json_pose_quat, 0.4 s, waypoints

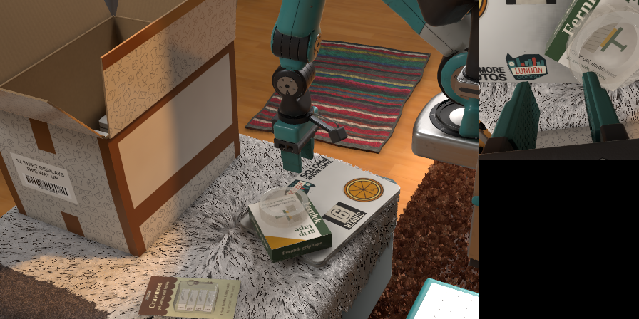R 548 -58 150, -1 -1 -100, 0 100 -1, 42. Camera -21 1005 991, 46 -68 -57, -86 -51 -8
{"arm": {"position": [0.548, -0.058, 0.150], "rotation": [0.003, -0.002, -1.000, 0.004], "gripper": 0.042}}

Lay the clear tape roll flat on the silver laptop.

{"arm": {"position": [0.552, -0.044, 0.125], "rotation": [0.001, -0.001, -1.000, 0.002]}}
